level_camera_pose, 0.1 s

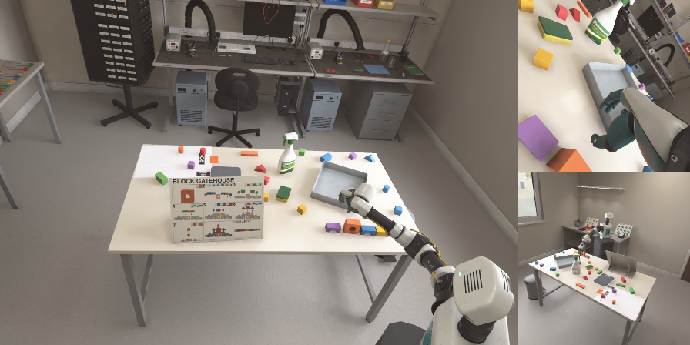R 549 1160 1198, 13 99 6, -26 -3 96, 52, tips 15 13 125, 24 80 126, 7 80 126, -10 40 66, -21 39 60. Base. Camera 1256, 6 63 77, 100 -10 0
R637790549513599506474497596052t500500500i500500500m500500500r500500500l500500500 B500500500

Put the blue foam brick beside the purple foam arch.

R641791555515599509468497595052i500501500r500500499
